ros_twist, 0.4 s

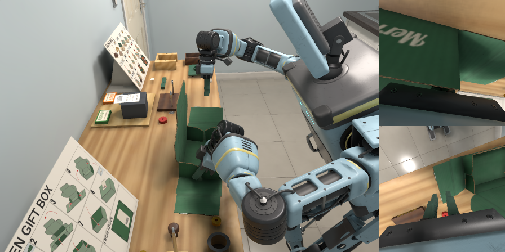R 461 -292 156, 3 16 -99, 12 98 16, 20. L 519 55 18, 51 -6 -86, 12 99 0, 2. Base. Camera 521 814 729, 1 -83 -56, -100 1 -4

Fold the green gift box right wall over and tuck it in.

right_twist: {linear: {x: -0.002, y: -0.074, z: -0.171}, angular: {x: -0.01, y: 0.00, z: 0.00}}
right_gripper: {position: 0.014}
left_twist: {linear: {x: 0.000, y: 0.000, z: 0.000}, angular: {x: 0.00, y: 0.00, z: 0.00}}
left_gripper: {position: 0.000}
cmd_vel: {linear: {x: 0.000, y: 0.000}, angular: {z: 0.000}}
